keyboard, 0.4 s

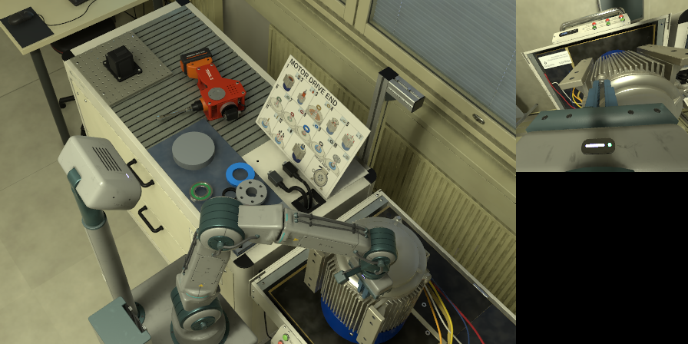R 292 1444 690, 0 100 0, -51 0 86, 9. Base. Camera 1798, 1 81 59, 100 -2 0

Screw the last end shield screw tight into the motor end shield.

> s1 q47 z15
